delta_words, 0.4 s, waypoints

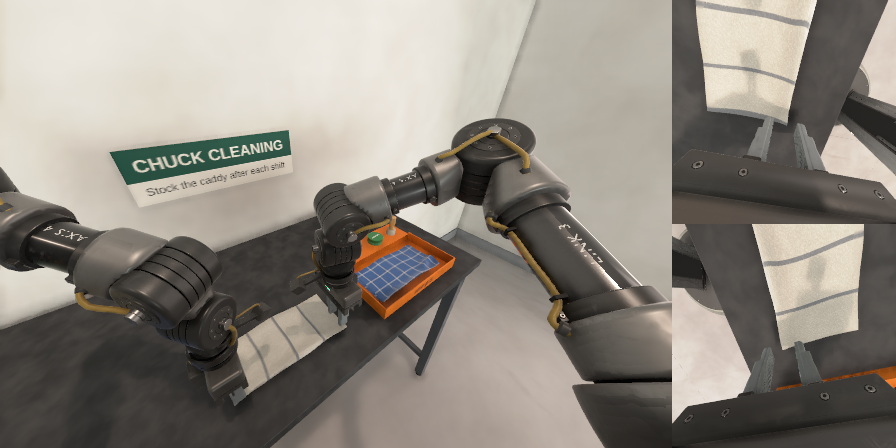R 3 468 334, 0 100 0, -59 0 81, 30. L -189 484 193, 0 100 0, 59 0 -81, 30. Base. Camera 542, 0 54 84, 100 0 0

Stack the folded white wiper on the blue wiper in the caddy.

R right 2 down 49 L right 5 down 34 away 5 B500500500
